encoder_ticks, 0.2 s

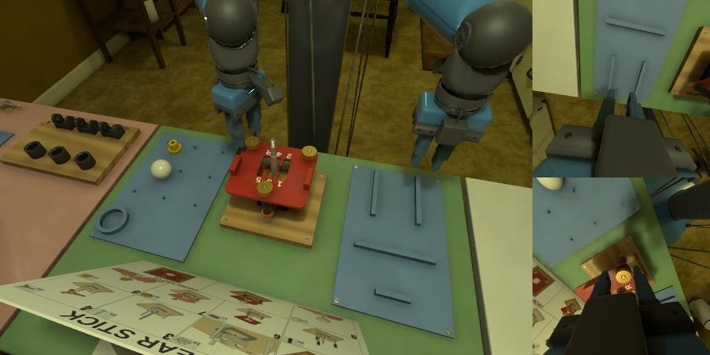R joints -32 -11 109 0 -98 142, 323 -65 150, 0 0 -100, -94 34 0, 42. L joints 15 -18 115 0 -96 -15, 312 276 147, 0 0 -100, -1 -100 0, 24. Torso joints 830. Base. Camera 738 123 558, -59 -22 -77, -28 96 -6
1686,1920,3290,2047,934,3663,42,2214,1838,3352,2048,952,1876,24,830,0,0,2048

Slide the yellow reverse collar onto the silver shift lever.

1739,1885,3333,2047,927,3575,42,2214,1838,3353,2048,952,1877,24,830,0,0,2048
